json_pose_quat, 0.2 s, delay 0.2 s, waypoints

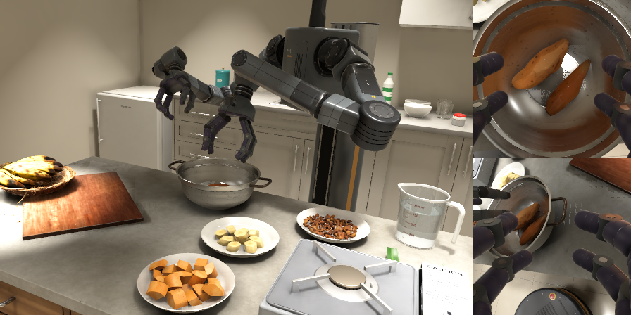R 584 -10 252, 16 79 -60, 73 -50 -46, 55, tips 22 -42 176, 22 31 176, -22 31 176, -22 -32 176. L 486 252 168, 37 27 -89, 68 -74 6, 96, tips 22 58 176, 22 -57 176, -22 -58 176, -22 57 176. Camera 886 1346 516, -36 -89 -30, -93 36 5
{"right": {"position": [0.584, -0.010, 0.252], "rotation": [0.375, -0.831, -0.329, -0.246], "gripper": 0.055, "thumb": [0.022, -0.042, 0.176], "index": [0.022, 0.031, 0.176], "middle": [-0.022, 0.031, 0.176], "ring": [-0.022, -0.032, 0.176]}, "left": {"position": [0.486, 0.252, 0.168], "rotation": [0.061, -0.903, -0.359, -0.230], "gripper": 0.096, "thumb": [0.022, 0.058, 0.176], "index": [0.022, -0.057, 0.176], "middle": [-0.022, -0.058, 0.176], "ring": [-0.022, 0.057, 0.176]}}

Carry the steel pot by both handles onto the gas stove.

{"right": {"position": [0.598, 0.011, 0.232], "rotation": [0.373, -0.853, -0.342, -0.129], "gripper": 0.028, "thumb": [0.022, -0.028, 0.174], "index": [0.022, 0.014, 0.172], "middle": [-0.022, 0.014, 0.172], "ring": [-0.022, -0.015, 0.172]}, "left": {"position": [0.473, 0.268, 0.172], "rotation": [0.085, -0.841, -0.492, -0.209], "gripper": 0.097, "index": [0.022, -0.058, 0.176], "ring": [-0.022, 0.058, 0.176]}}
